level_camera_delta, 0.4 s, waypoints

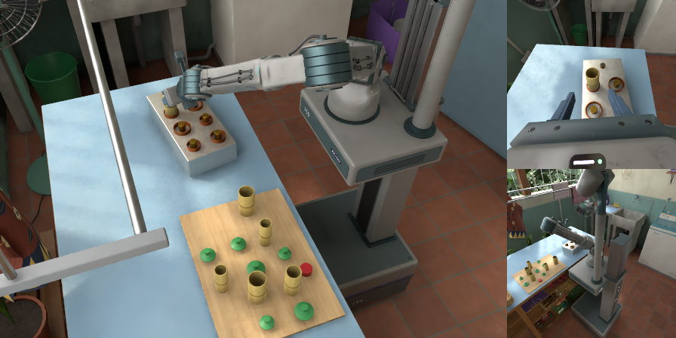R -219 893 1097, -38 68 63, 85 -1 52, 62. Base. Camera 1896, 0 74 67, 100 0 0

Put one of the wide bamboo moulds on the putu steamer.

R561522413477449477500 B500500500
